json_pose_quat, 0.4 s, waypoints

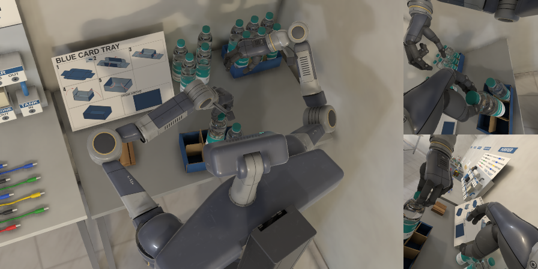R 459 -351 353, 19 32 -93, 46 80 37, 52, tips 15 13 124, 24 80 125, 7 81 125, -10 40 66, -21 40 59. L 365 -215 298, 0 0 -100, -24 97 0, 23, tips 14 -24 124, 24 -62 126, 7 -61 125, -10 -43 56, -22 -42 51. Base. Camera -308 469 1635, 40 -37 -84, -59 -80 7
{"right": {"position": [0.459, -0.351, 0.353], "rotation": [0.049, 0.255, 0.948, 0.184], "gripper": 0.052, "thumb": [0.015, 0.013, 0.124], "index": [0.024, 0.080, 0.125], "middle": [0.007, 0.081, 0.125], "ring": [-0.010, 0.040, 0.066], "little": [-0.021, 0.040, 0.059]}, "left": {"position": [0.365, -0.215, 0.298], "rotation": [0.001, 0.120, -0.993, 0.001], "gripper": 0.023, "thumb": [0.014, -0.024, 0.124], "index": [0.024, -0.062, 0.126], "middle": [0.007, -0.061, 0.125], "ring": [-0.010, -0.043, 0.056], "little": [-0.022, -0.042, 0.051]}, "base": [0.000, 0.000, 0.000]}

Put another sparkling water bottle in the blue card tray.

{"right": {"thumb": [0.015, 0.014, 0.124], "middle": [0.007, 0.080, 0.125]}, "left": {"position": [0.364, -0.217, 0.261], "gripper": 0.008, "thumb": [0.016, -0.044, 0.118], "index": [0.021, -0.050, 0.122], "middle": [0.006, -0.053, 0.121], "ring": [-0.010, -0.042, 0.057], "little": [-0.021, -0.041, 0.052]}}
